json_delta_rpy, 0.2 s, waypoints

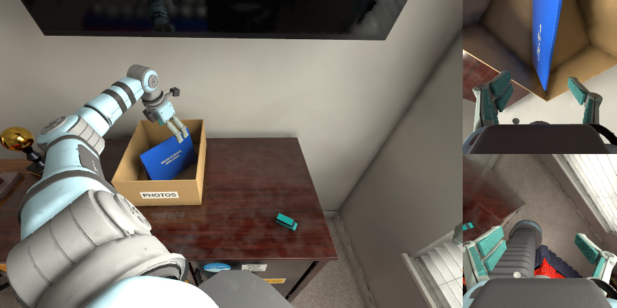R 552 -212 266, 0 0 -100, 0 -100 0, 120. L 356 629 230, 25 13 -96, -10 99 10, 101. Camera 78 57 711, 50 49 -71, 70 -71 0

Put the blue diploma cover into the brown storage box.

{"right": {"position": {"x": 0.2, "y": 0.1, "z": 0.0}}, "left": {"position": {"x": 1.7, "y": -1.8, "z": -0.3}, "rotation": {"roll": -0.7, "pitch": -0.4, "yaw": -0.1}}}
